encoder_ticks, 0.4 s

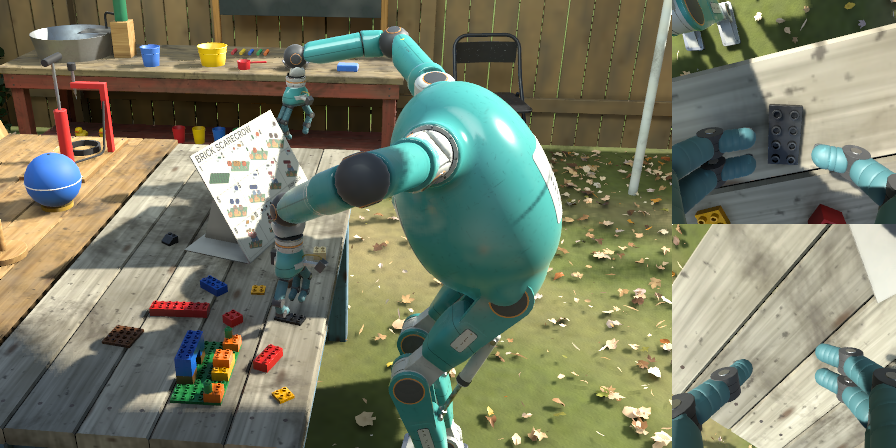R joints 114 93 -94 87 105 -80 -36, 525 -457 150, 1 0 -100, 61 79 1, 54, tips 0 -36 146, 12 35 147, -12 35 146. L joints 69 108 -69 137 -98 60 132, 324 365 31, 0 0 -100, 17 99 0, 42, tips 0 30 129, 12 -29 130, -12 -29 130. Torso joints 390. Base. Camera -52 1692 887, 18 -88 -43, -98 -21 0
3344,3105,974,3034,3244,1143,1639,54,0,-36,146,12,35,147,-12,35,146,2837,3282,1258,3602,936,2732,3548,42,0,30,129,12,-29,130,-12,-29,130,390,0,0,2048

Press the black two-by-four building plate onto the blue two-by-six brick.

3344,3105,974,3034,3244,1143,1639,53,0,-36,146,12,35,147,-12,35,146,2815,3250,1248,3585,896,2720,3566,42,0,30,129,12,-29,130,-12,-29,130,390,0,0,2048
